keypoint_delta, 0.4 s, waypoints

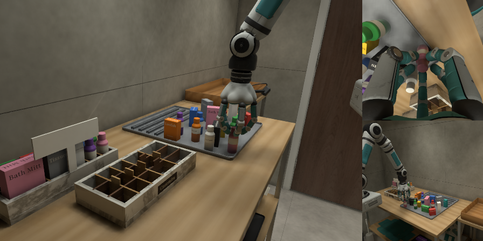R 179 271 735, 0 100 0, -55 0 -83, 32, tips 0 -25 147, 22 -7 146, 14 19 147, -14 19 146, -23 -7 146. Base. Camera 354, 1 32 95, 100 -5 0

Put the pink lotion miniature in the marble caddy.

R500500499497501496504501507t500505500i496501500m497496500r502497500l504501500
